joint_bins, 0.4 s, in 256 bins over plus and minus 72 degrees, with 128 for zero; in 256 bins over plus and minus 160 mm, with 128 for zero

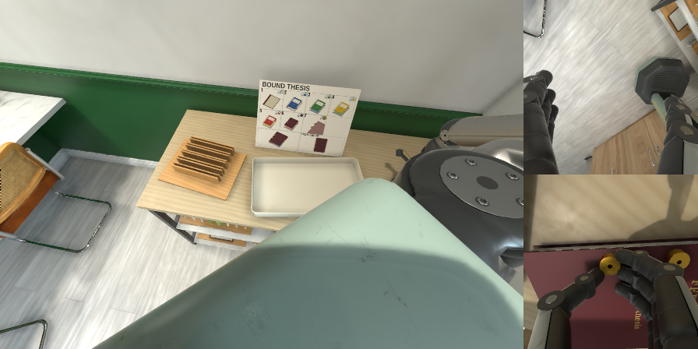R joints 80 104 -130 79 -40 11 163, 154 -723 832, 0 0 -100, -6 -100 0, 14, tips 0 -17 144, 23 14 147, 0 15 146, -23 11 146. L joints 137 11 120 106 39 35 -121, 389 577 1132, 0 0 -100, 0 -100 0, 126, tips 0 76 145, 23 -74 147, 0 -74 147, -23 -74 147. Torso joints 841. Base. Head -32 58. Camera 111 -38 1552, 45 -27 -85, -52 -85 0

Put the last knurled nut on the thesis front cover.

126 127 130 127 128 129 120 31 128 126 129 128 130 129 128 131 129 128 129 128 128 128 128 128 128 128 128 255 128 128 128 128 128 128 128 128 128 128 128 128 128 128 128 128 128 128
